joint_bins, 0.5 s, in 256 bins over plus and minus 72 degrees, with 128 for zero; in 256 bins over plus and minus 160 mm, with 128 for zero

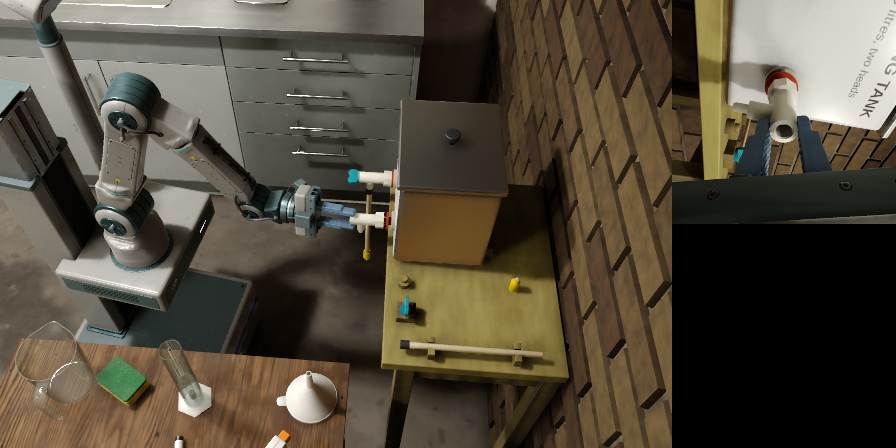R joints 1 14 8 135 8 -63 -113, 619 30 936, 100 -2 6, -5 29 95, 23. Torso joints 292. Base. Camera 817 -789 2021, -16 58 -80, 97 25 -2

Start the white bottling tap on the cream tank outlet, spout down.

128 130 128 125 128 129 127 0 128 128 128 128
